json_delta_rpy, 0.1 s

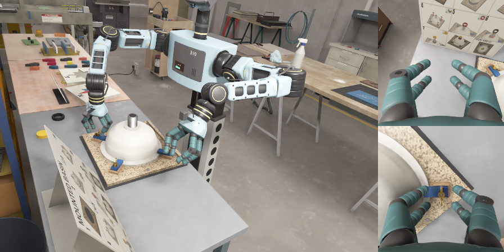R 536 -99 68, 2 0 -100, 49 -87 1, 44, tips 19 -30 131, 19 30 131, -19 29 131, -19 -29 131. L 556 384 230, 61 -1 -79, -1 -100 0, 38, tips 18 27 131, 19 -27 131, -19 -27 131, -19 27 130. Base. Camera 1048 807 712, -68 -54 -50, -67 73 13

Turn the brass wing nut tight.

{"right": {"position": {"x": -0.2, "y": -0.4, "z": -0.7}, "rotation": {"roll": 0.1, "pitch": 0.0, "yaw": -0.2}, "grip": 0.40}}
